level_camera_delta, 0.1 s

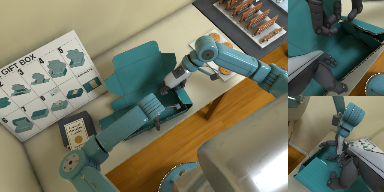R 56 798 377, -11 99 -4, -90 -12 -41, 20, tips 17 23 106, 17 73 107, 6 44 74. L -16 868 282, 16 93 -34, 39 -38 -84, 67, tips 15 -5 125, 21 -87 125, 5 -88 125. Base. Camera 900, -6 91 41, 100 6 0

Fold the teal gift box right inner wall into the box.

R486507495500500500501t500499500i499500500m500500499 L501513499496501499510t500496500i505478496m500496500 B500500500
